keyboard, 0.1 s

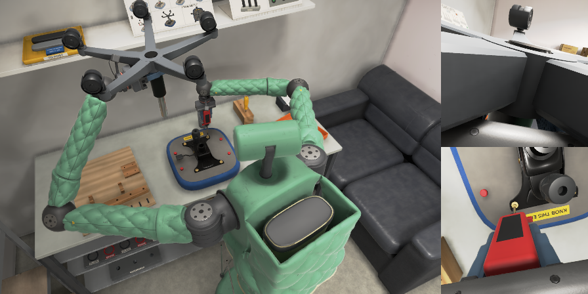R -116 1227 1366, 0 100 0, -93 0 -38, 42. L -236 619 959, 87 -7 49, 49 0 -87, 49. Base. Camera 2251, -2 74 67, 100 3 0

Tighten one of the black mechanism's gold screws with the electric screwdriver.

R> f5 x10 L> x10
